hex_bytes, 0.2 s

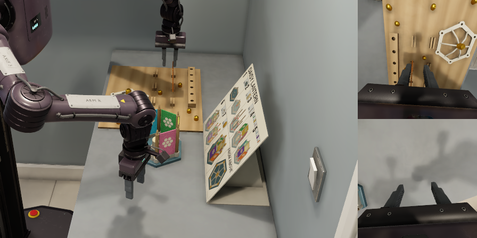R -81 1028 1148, -1 100 0, -37 0 -93, 64. L 6 961 1777, -1 100 0, -100 -1 1, 28. Base. Camera 1123, 2 57 82, 100 -4 0

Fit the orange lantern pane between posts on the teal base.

7FF7FB7FF7F98028006C262477D853800800800BE4800800800
